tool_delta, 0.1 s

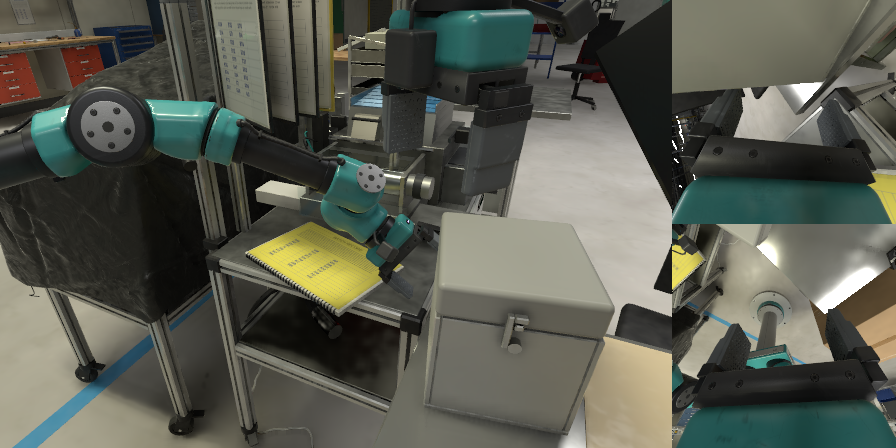R 83 111 319, 0 100 0, 44 0 -90, 94. L 156 435 607, 75 60 -28, -62 79 1, 94. Camera 517, -1 48 88, 100 2 0

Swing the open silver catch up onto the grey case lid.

R500500500 L495484512507504511500
